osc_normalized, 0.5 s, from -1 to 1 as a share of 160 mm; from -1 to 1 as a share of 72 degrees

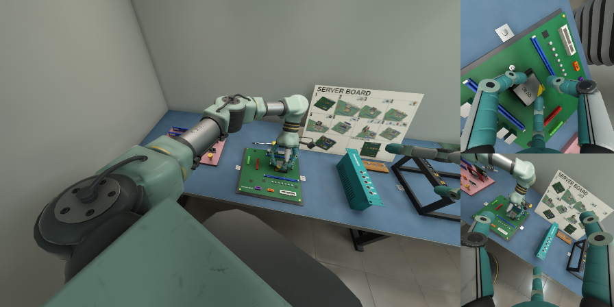R 456 -132 372, 60 54 -60, 60 -79 -11, 142, tips 0 -82 147, 71 41 147, -71 41 147. L 541 118 47, -43 -21 -88, -79 -38 48, 41, tips 0 25 144, 27 -12 146, -27 -12 146. Base. Head 38 48. Camera 89 47 574, 52 41 -75, 61 -79 0

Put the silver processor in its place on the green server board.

[0.000, 0.000, 0.000, 0.000, 0.000, 0.000, -1.00, 0.000, 0.000, 0.000, 0.000, 0.000, 0.000, 0.000, 0.000, 0.000, -0.004, 0.001, -0.059, 0.000, 0.003, 0.001, 0.64, 0.000, 0.000, 0.000, 0.000, 0.000, 0.000, 0.000, 0.000, 0.000, 0.000, 0.000, 0.000, 0.000, 0.000]
